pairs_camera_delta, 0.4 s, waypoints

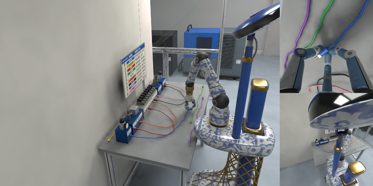R 446 141 2044, 8 89 44, -93 -9 34, 9, tips 0 -16 146, 8 10 144, -4 8 141. Base. Camera 1928, -7 -89 -45

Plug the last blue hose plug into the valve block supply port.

position x=-39 y=-50 z=-18 rotation rx=-0.9 ry=-14.0 rz=-7.0 grip=+4 thumb thumb_x=+0 thumb_y=+27 thumb_z=-17 index index_x=-24 index_y=-20 index_z=-22 middle middle_x=+19 middle_y=-16 middle_z=-18 | base forward=+0 left=+0 turn_left=+0.0
